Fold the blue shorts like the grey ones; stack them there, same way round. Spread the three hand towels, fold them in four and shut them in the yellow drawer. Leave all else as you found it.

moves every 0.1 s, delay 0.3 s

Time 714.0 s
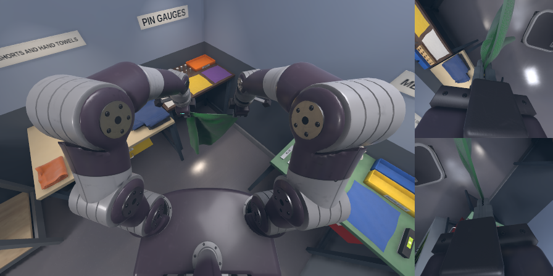C556 R536617364500595531501469595003e550532282 L480617365500595531499531405007e466532287 E500556

B507553577
B506551574
B506548569
B505543562
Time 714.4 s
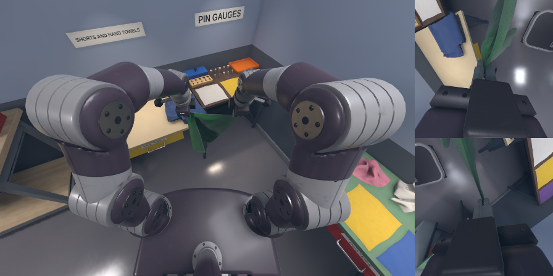C556 R536617364500595531501469595003e551532282 L480617365501595531499531405007e466532287 E500556

B505539556
B505533548
B504527539
B503520530
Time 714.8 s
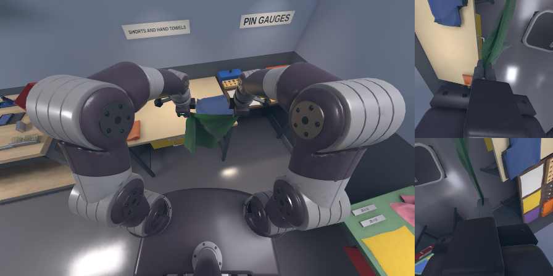C556 R536617364500595531501469595003e550532283 L480617365501595531499531405007e465532287 E500556

B502514521
B502508512
B503503504
B508502501
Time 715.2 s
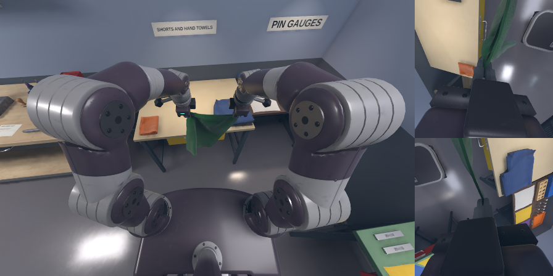C556 R536617365500595531501469595003e548532284 L480617365501595531499531405007e464532287 E500556

B517503502
B526506505
B535508507
B543511508
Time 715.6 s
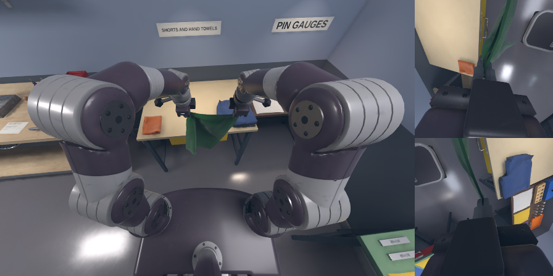C556 R536616365500595531501469595003e546532286 L479616366500595531499531405007e461532288 E500556

B551512509
B556514511
B560514512
B564515512
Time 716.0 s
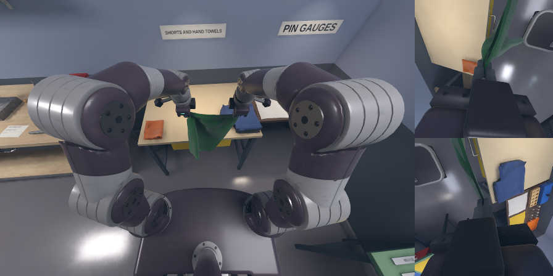C556 R536617365500595531501469595003e547532283 L480617366500595531499531405007e462532285 E500556

B567516512
B568517513
B568517513
B566516512
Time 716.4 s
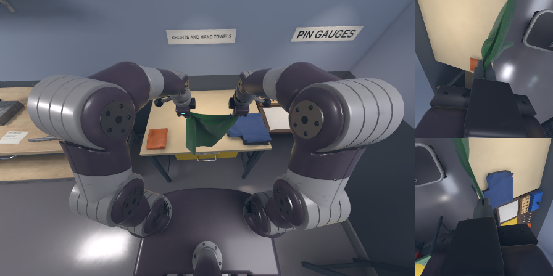C556 R536617365500595531501469595003e547532282 L480617365500595531499531405007e462532284 E500556

B562515512
B559514511
B553512510
B547511509
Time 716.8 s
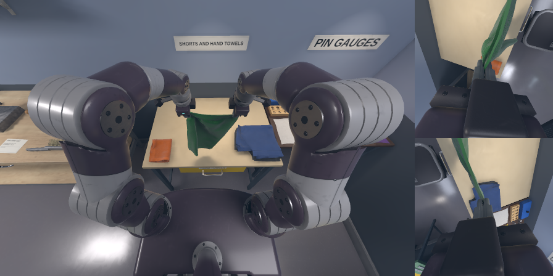C556 R536617365500595531501469595003e547532281 L480617365500595531499531405007e463532283 E500556

B540510508
B532508506
B523505504
B513503502
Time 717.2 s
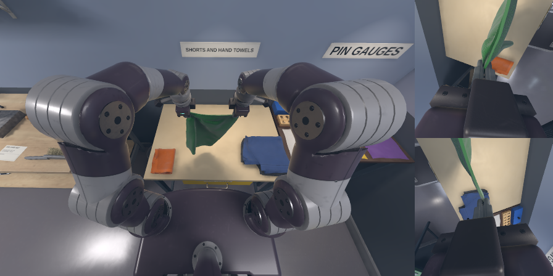C556 R536617364500595531501469595003e547532282 L480617365500595531499531405007e462532284 E500556

hold
hold
hold
hold
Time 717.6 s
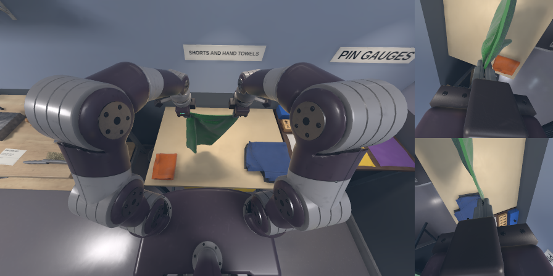C556 R536617364500595531501469595003e547532283 L480617364500595531499531405007e462532285 E500556

hold
hold
hold
hold
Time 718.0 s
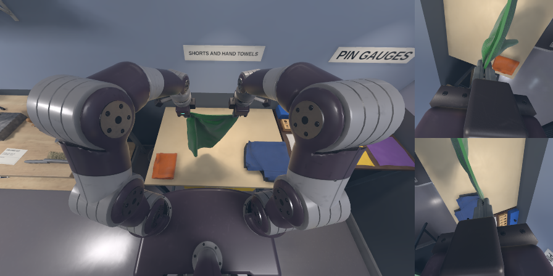C556 R536617365500595531501469595003e546532286 L480617365500595531499531405007e462532288 E500556

hold
hold
hold
hold
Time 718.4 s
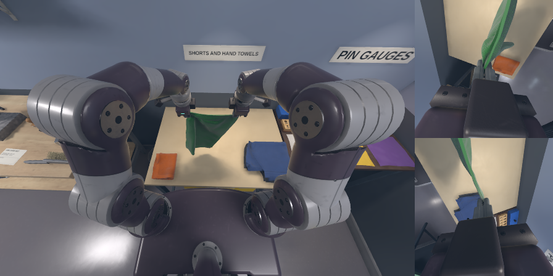C556 R536617365500595531501469595003e546532285 L480617365500595531499531405007e462532287 E500556

hold
hold
hold
hold
